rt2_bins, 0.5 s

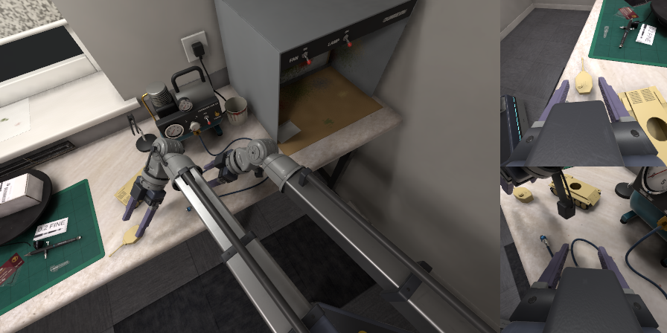R 481 702 41, -13 75 -65, 99 16 0, 58. L 287 837 50, -72 35 -60, 44 90 0, 58. Camera 214 425 646, 47 22 -85, 29 -95 -8

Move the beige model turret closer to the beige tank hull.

0 128 128 128 128 128 128 70 119 131 118 121 116 128 71
